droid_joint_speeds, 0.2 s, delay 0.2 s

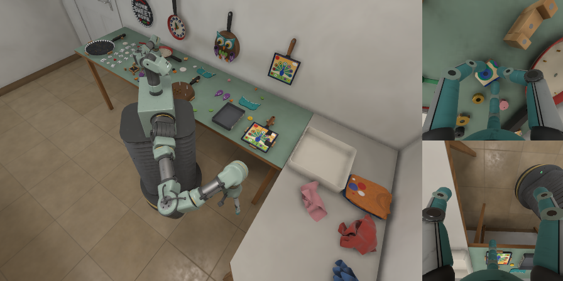R joints 159 93 -134 107 -150 154 23, 311 -538 205, 0 0 -100, -31 95 0, 142, tips 0 -82 147, 71 41 147, -71 41 147. L joints 108 119 -103 55 -138 92 25, -26 871 23, -10 26 -96, -37 89 28, 29, tips 0 17 143, 24 -8 146, -23 -8 146. Torso joints 319. Base. Camera 124 -877 1128, 14 58 -80, 98 -17 5

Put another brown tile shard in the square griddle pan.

[0.00, 0.00, 0.00, 0.00, 0.00, 0.00, 0.00, 0.00, 0.000, 0.000, 0.000, 0.000, 0.000, 0.000, 0.000, 0.000, 0.000, -0.24, -0.03, 0.24, 0.03, 0.03, 0.13, -0.05, 0.90, 0.000, 0.000, 0.000, 0.000, 0.000, 0.000, 0.000, 0.000, 0.000, 0.000, 0.000, 0.000, 0.00]
